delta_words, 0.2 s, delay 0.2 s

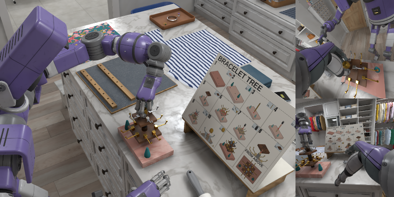R -6 863 612, 8 64 77, 88 -41 25, 96, tips 15 -12 123, 21 106 124, 4 106 125, -13 107 122. L -15 818 908, 0 100 -1, 39 1 92, 31, tips 15 -24 124, 24 -69 125, 6 -70 125, -10 -40 65. Base. Camera 1904, 0 64 77, 100 0 0

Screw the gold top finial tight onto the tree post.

R right 0t500500500i500500500m500500500r500500500 L left 1 up 1 tipaway 1 ccw 20 close 1t500500500i500500500m500500500r500500500 B500500500
